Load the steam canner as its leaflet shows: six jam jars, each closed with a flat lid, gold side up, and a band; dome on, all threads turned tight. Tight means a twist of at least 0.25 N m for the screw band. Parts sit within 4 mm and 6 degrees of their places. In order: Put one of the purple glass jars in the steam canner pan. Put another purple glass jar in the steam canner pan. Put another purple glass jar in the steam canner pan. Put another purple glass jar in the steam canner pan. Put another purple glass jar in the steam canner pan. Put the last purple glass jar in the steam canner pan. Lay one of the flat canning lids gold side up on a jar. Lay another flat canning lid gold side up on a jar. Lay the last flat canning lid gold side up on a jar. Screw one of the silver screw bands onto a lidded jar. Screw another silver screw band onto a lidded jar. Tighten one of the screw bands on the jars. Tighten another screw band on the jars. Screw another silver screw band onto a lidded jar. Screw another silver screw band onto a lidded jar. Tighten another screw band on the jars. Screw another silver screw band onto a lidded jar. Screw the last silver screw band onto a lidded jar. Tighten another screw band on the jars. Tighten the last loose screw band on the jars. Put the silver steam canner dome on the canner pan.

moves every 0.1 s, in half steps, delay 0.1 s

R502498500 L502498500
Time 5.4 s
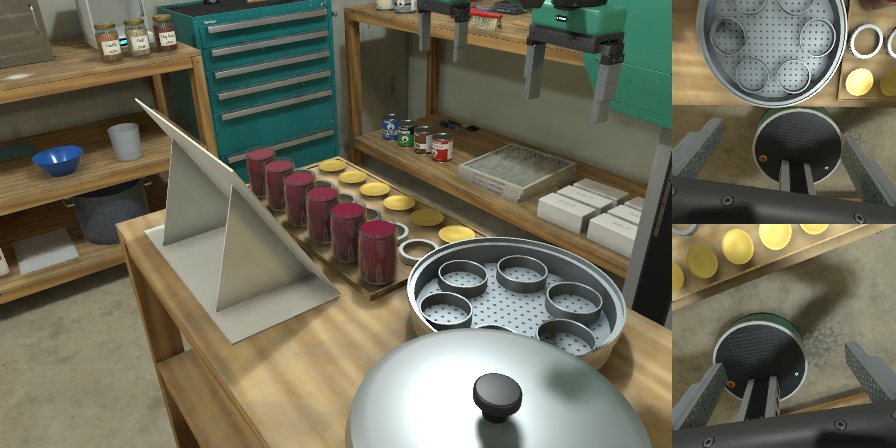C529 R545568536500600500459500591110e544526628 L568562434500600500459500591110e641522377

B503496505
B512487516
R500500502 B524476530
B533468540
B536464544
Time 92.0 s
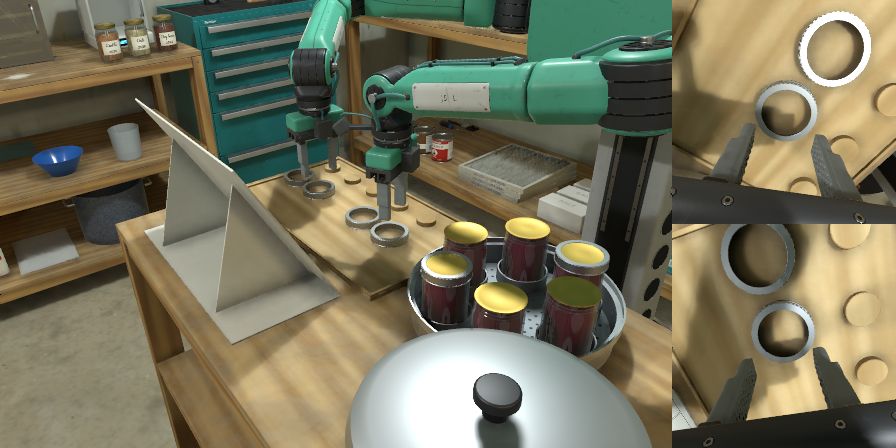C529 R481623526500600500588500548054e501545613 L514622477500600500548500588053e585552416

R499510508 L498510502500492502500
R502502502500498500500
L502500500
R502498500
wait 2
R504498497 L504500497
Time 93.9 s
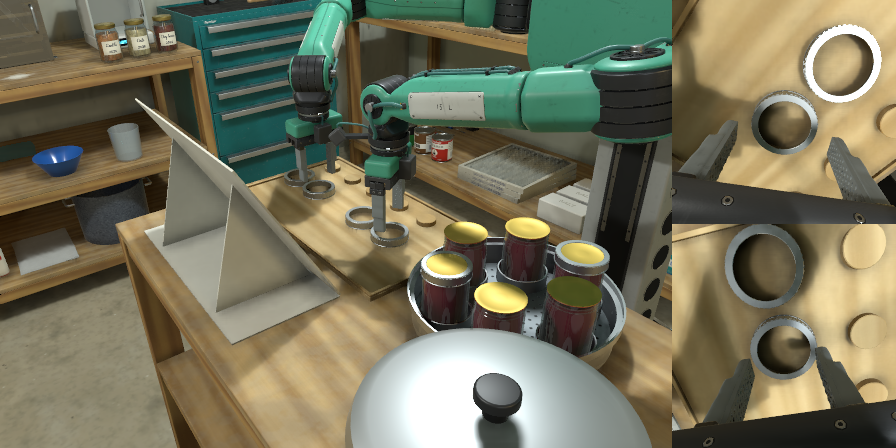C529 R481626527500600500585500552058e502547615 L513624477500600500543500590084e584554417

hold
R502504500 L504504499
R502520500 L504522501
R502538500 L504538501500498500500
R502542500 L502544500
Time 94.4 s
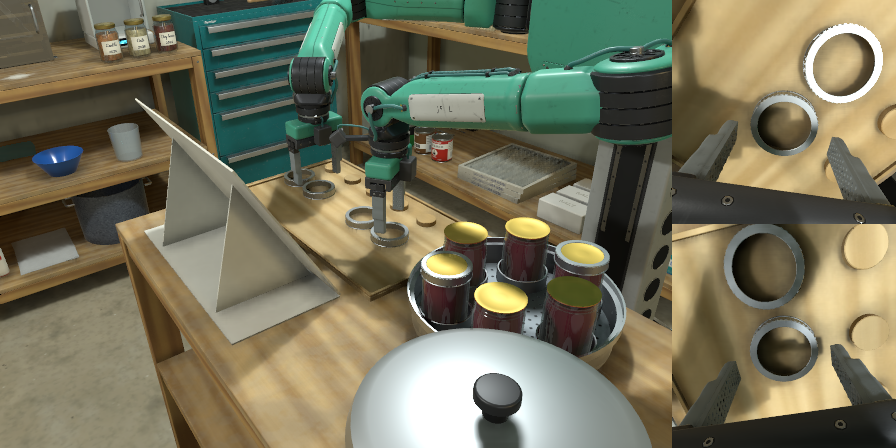C529 R480627527500600500585500552085e502548615 L513625477500600500543500590084e584555417

R502534500 L502534500
R502518500 L504520499
R504504499 L504504499
hold
hold
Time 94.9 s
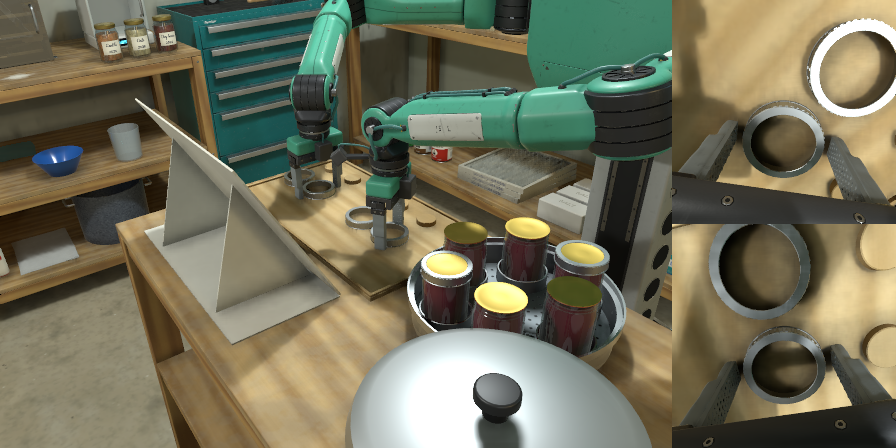C529 R480635527500600500585500552085e501551614 L513634477500600500542500591084e584560418

R502498500500500500478 L502498500500500500478
hold
hold
hold
R502496500 L502496500
R502488500e499490496 L502488500e498500502
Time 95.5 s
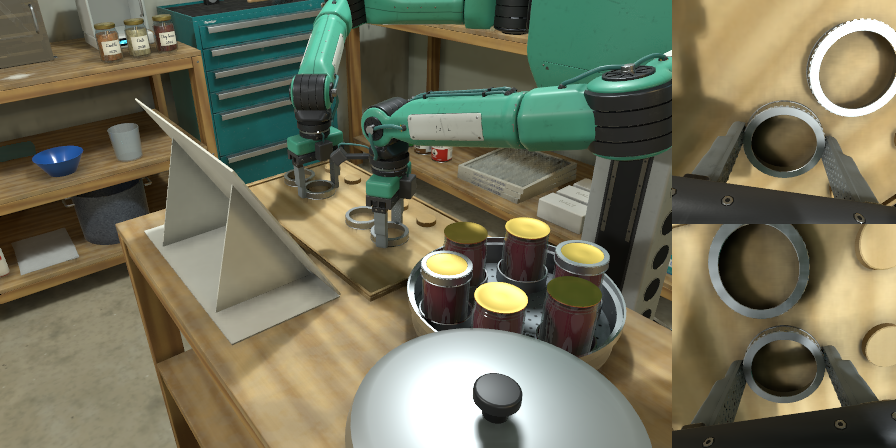C529 R480635527500600500585500552071e501551614 L513634477500600500542500591071e583560418

R503474496500496500500 L504474497e500486498
R510450487500488500500 L511452489500492500500e505470489
R522430469500476500500 L519432473500480500500e520460471
R541418442500454500500 L534420449502460500500e538458451
R555414416500434500500e487480465 L547414425502440500500e554454436
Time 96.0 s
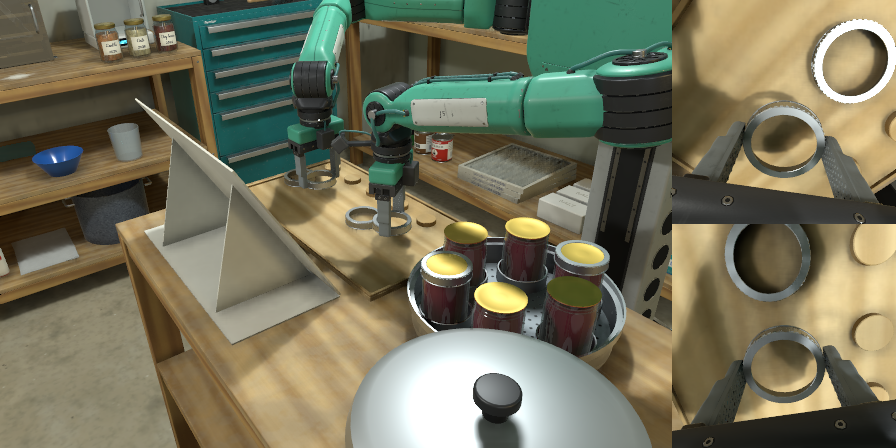C529 R482626525500600500580500560071e501547613 L515625475500600500536500593071e585554415

R569416396500418500500e480468414 L559416409500426500500e569454430
R576424387502408500500e482460393 L564422403500418500500e577458429
R575440383500406500500e486464383 L567440400500416500500e586464430
R577464385500406500500 L569464396500416498500
R576480385500406500500 L565482401500416498500
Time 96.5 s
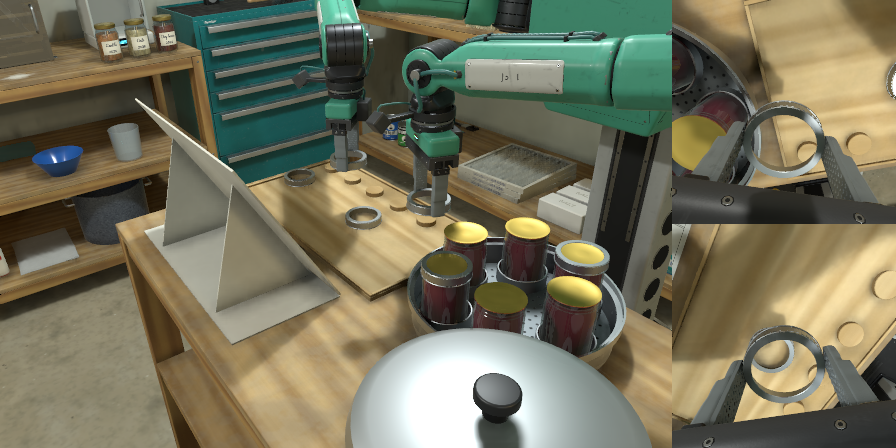C529 R499607499500600500520500598071e497538591 L529605452499600500473500596071e604542397

R576494385500406500500 L565494401500416500500
R577498385500404498500 L567498398500416500500e593498453
R577498385498406498500 L567498398500416500500e593496459
R576498387498406500500 L565498401500416500500e592500466
R576498387498404500500 L565498401500416500500e589502472
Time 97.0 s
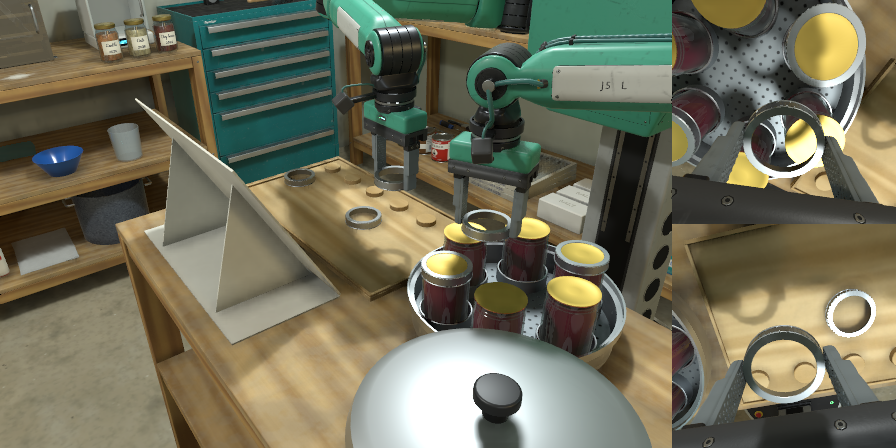C529 R518605469501600500439500579071e499538559 L546603426499600500414499551071e629541383

R576498389500406500500 L564498403500418498500
R571500394500412500500 L560498407500422498500
R559502413498426500500 L552502422498434500500
R544504436498442498500 L539504442498450500500
R526504464498466500500 L522506469498470498500
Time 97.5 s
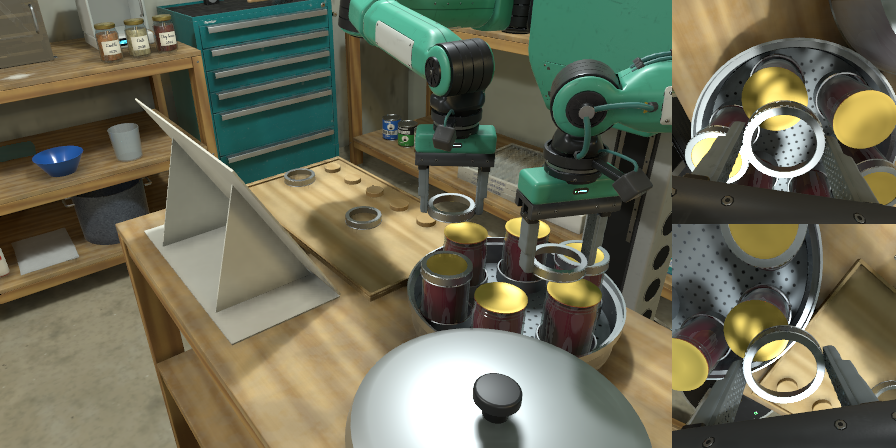C529 R537605441500600501401500512071e510542530 L561604401499600501401500483071e652542377

R510504485498484500500 L509504489500486498500
L502502500
R500500502
hold
L502498502
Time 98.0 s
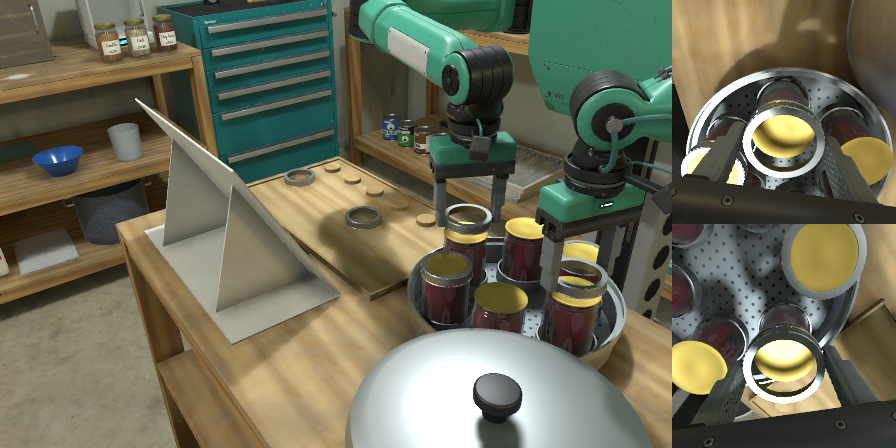C529 R540606435501600500400501495071e513543525 L564605396500600500405500469071e655543377

hold
hold
R499498506 L499496506
R497498506 L499496508
R499498506
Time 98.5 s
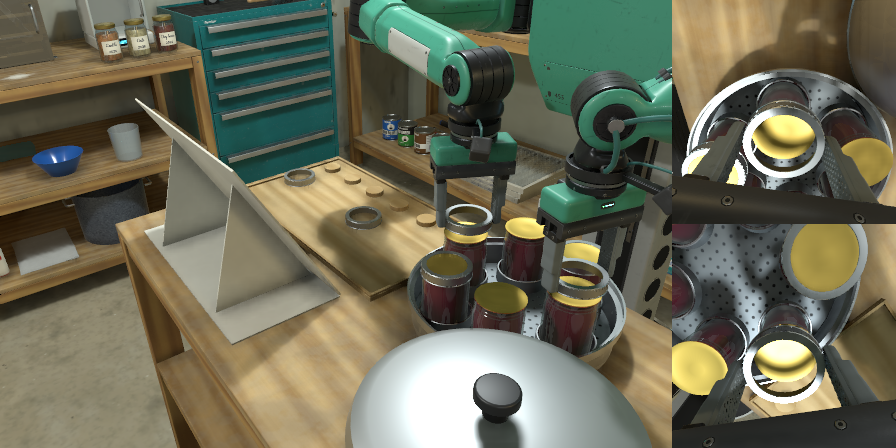C529 R540606435500600500400500496071e513543525 L564605396500600500405500469071e656543377

hold
L500498502
hold
R500504502 L500504502
R500514502 L502514502
R502522502 L502522502
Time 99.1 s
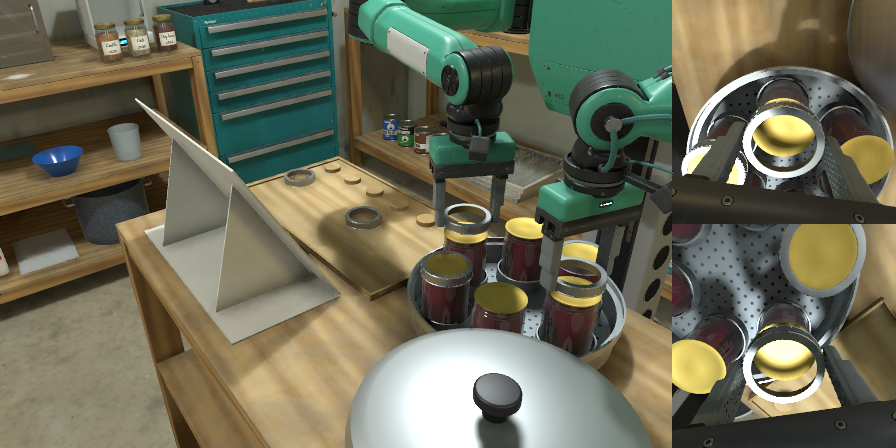C529 R540606436500600500400500496071e513543525 L564605397500600500405500469071e655543377

R502524502 L502524502e494502501
R502520502e503508494 L500518502e494502501
R501512504 L500510502
R500504502 L501506504
hold
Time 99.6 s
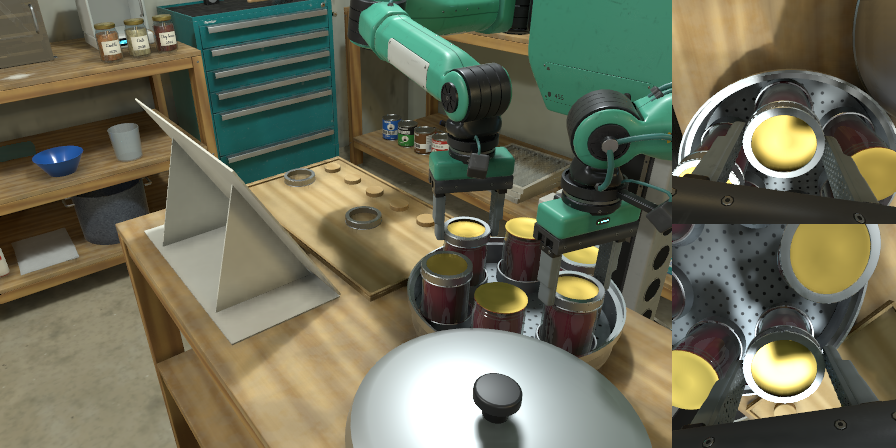C529 R540612435500600500400500496071e513545525 L564610396500600500405500469071e655544377

hold
hold
R500506502500528500500 L500506502498528500500
R500510502500558500500 L500508502498558500500
R501510504500586500500 L500508502500586500500
